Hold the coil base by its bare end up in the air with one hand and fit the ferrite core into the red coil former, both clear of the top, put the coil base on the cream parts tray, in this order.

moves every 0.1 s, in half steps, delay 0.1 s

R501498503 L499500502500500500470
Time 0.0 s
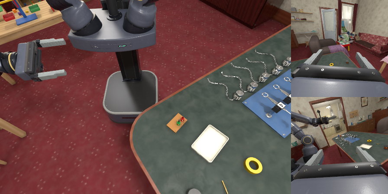C556 R428584350598507519517521404110e361529398 L540550370514507401401508486110e490503479

L475512486503508508500
L441530462511520520500
L418546443515528529500
L414554438519528531500
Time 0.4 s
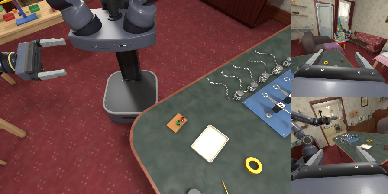C556 R428583350598507519517521404110e361529398 L532554364504513401400499496097e494503478

L421564442525522531500
L427574444533516533500
L441584446540508532500
L458590448545498527500
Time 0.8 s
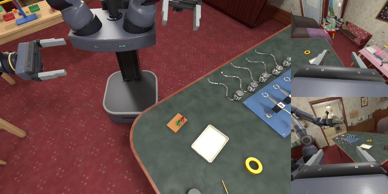C556 R428583350598507519517521404110e361529398 L516569352485531406403475507080e509501468

L474590455546488524500
L487588461546482519500
L496568474536482512500
L501542487523486508500
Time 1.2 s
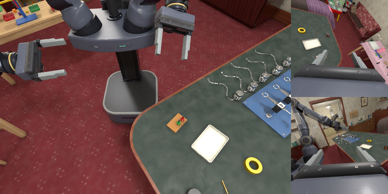C556 R428583350598507518517521404110e361529398 L511588342485558420409460488080e524502451

L503520497512490503500e503502475
L503516497510492502500e495500478
L501518494511492501500e492498474
L503518495511492501500e489500475
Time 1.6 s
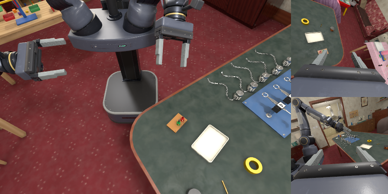C556 R428583350598507519517521404110e361529398 L512593340489565425412459477080e527503444

L503516497510492502500e492500479
R499498502 L503514497508492502500e495500478
L504520495511490501500e493500472
L510536492521480503500e487502452
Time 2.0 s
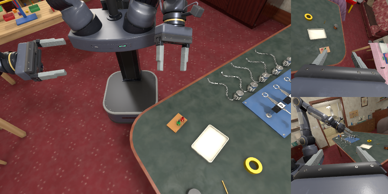C556 R428583350598507519517521404110e361529398 L512597339493571429413460469080e525503439

L516554490531468505500e479506431
L520562489536462503500e472510421
L526560492535458501500e469516420
L526552496532456497500
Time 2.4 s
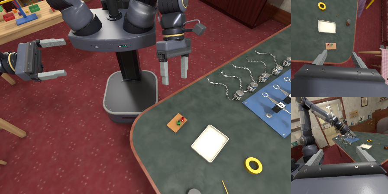C556 R428584349598507519517521404110e361529398 L516608336505584446425468443080e521504427

L526548501530454496500
L525542503528454493500
L525540503526452492500
L524534505525452489500
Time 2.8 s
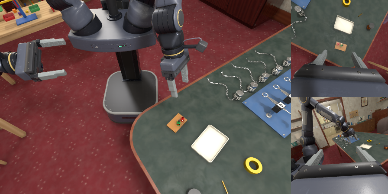C556 R428584350598507519517521404110e361529398 L522620336525593474452488413080e512510408

L522530506521452488500
L517526506520452485500
L514524504519452482500
L510520502517452482500e469550437
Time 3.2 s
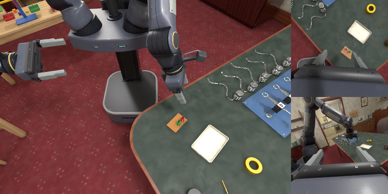C556 R428584350598507519517521404110e361529398 L526625337537593496481504402080e506515398

L507520499515452481500e477556439
L502520496514452480500e485564438
L495522491513452477500e491572439
L490524482509452476500e498584437
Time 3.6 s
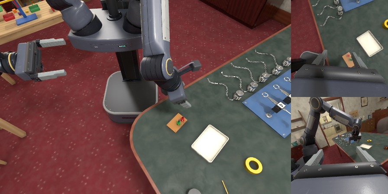C556 R428584349598507519517521404110e361529398 L526629336547586521517515403080e500527385

L485530475505452476500e498596437
L478540466502452477500e491614439
L472550456497454477500e480630442
L467564447490460482500e483638450
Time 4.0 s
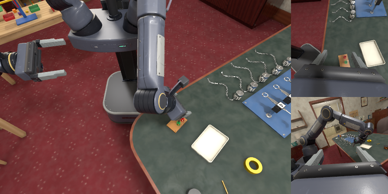C556 R428584350598507518517521404110e361529398 L522638328550575544556510418080e498553369

L470570446485472489500e487632466
L481564460487482494500e489610482
L489552475490492498500
L497528488
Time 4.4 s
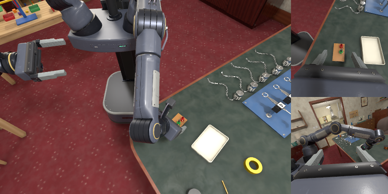C556 R428583349598507519517521404110e361529398 L517651320547575546569501427080e496573365

hold
L500498500497500501500
hold
hold
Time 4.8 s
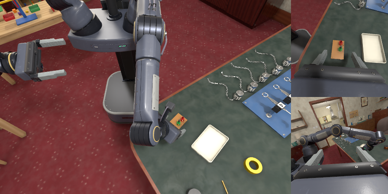C556 R428584350598507519517521404110e361529398 L517653318547577544569500427080e496577365

hold
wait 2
L500498504
hold
hold
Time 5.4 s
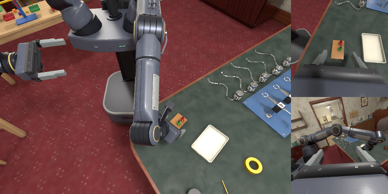C556 R428584349598507519517521404110e361529398 L517653318547577544569500427080e496577365

L501498503
hold
L501506507500500500484
L500518513
L501528516
L501530512
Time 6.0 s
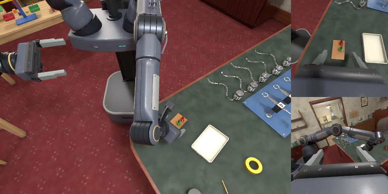C556 R428584350598507519517521404110e361529398 L517655319547577544569500427080e496576365

L500528504
L501520503
L501510503
Le507516499
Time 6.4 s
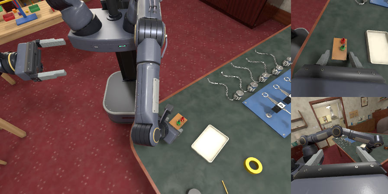C556 R428584349598507519517521404110e361529398 L517661320547577544569500427064e496580364

hold
hold
L501498503500500500460
L501498503500500500460
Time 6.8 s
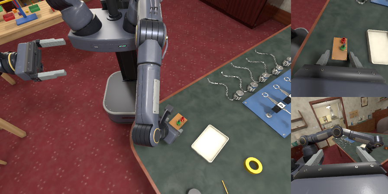C556 R428584350598507519517521404110e361529398 L517661320547577544569500427064e496580364

L501498503500500500460
L501498503500500500460
L501498503500500500490
L501498503500500500490
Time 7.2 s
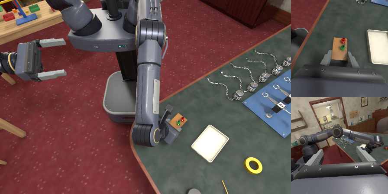C556 R428584350598507519517521404110e361529398 L517661320547576544569500427049e496581364

L499498502500500500490
hold
hold
L500498504
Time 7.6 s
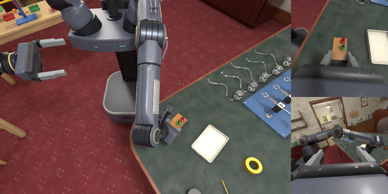C556 R428584349598507519517521404110e361529398 L517661320547576545569500427049e496581364

hold
hold
hold
R511502501499500502460 L503482497500510500500
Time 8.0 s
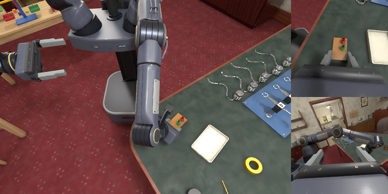C556 R428584350598507519517521404110e361529398 L517661321547576545569500427049e496581364

R522506499499500502460 L506468492500522500500
R531510499498500504460 L508462488500538500500
R537514497496502505500 L510468487500548500500
R543516498496502505460 L510472487500552500500
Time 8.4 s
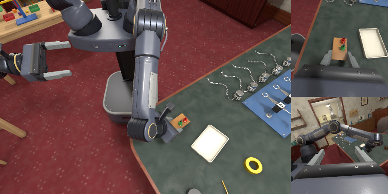C556 R433585349598509518516520403093e362529397 L518656318555576534553500415049e496572365

R548518496497502507460 L509476489500552500500
R549518494496504509473 L509478491500552500500
R549518494496504509500 L506478492500554500500
R549518494496504509500 L507480494500554500500
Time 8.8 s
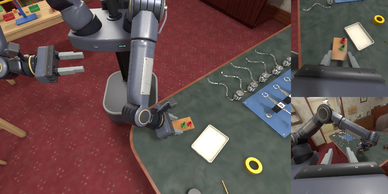C556 R443589347598514516514518403044e366529395 L520651316563576511517501401049e495558368

R549518494496504509500 L505482494500552500500
R549520494493502510500 L506482496498552499500
R546520495493502510500 L505484498497552501500
R547520493495504511500 L502484501499552502500
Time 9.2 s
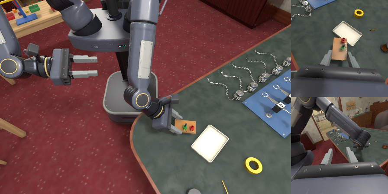C556 R453594346597522514511515402044e371530392 L521648314563576486478500402049e497546373

R549520494495504511500 L504486502500552500500
R547520493494504513500 L501488503500552500500
R546520495494504513500 L500488504500554500500
R548520496494504513500 L498488508500554500500
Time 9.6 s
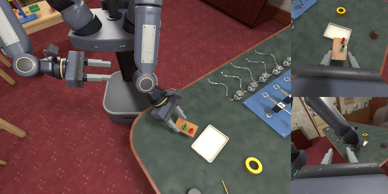C556 R465599344594531510507512401044e379529390 L521645314551577461439500421049e500534379

R548522496495504511500 L499488511500552500500
R547522493495504511500 L499490513500552500500
R545522494495504511500 L500492515500552500500
R546522495494504513500 L499492517500554500500
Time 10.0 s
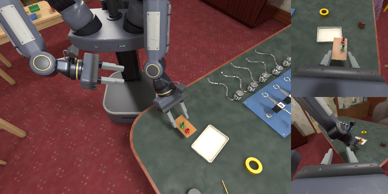C556 R473603342592538507504509401044e384530388 L521643316535577446416500446049e503529383

R546520495494504513500 L498490519500554500500
R546522495494504513500 L495490520500554500500
R546522495495504511500 L494492522500554500500
R545522494495504511500 L495492524497554501500
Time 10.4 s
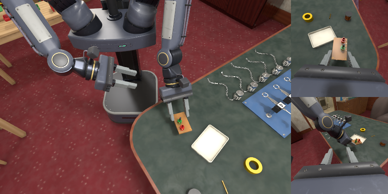C556 R483608341589546503501506400044e393531387 L520642320512577438402500481049e521527390

R545522494495504511500 L496492527497554501500
R546524497496504509500 L495492531499554502500
R544524496498504510500 L494492532500554500500
R544524496498502510500 L497492536498554499500
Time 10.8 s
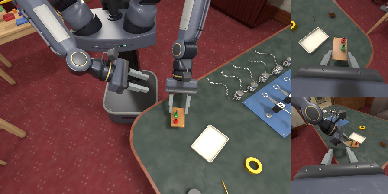C556 R493613339585553500498503400044e401532385 L519641326486577438402499520049e542529400

R543522498497502507500 L497492536497554501500
R541524497497504507500 L500494539499552502500
R539524496497502507500 L501494540500548500500
R537522497497502505500 L502494538500538500500
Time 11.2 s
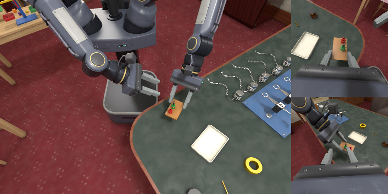C556 R503619338581558497496501400044e411535385 L519640334464577447417499555049e560538415

R531520499498502504500 L502494534499526502500
R524518500 L499496522
R522514501 L498498508
R518512499 L497498501500500500500
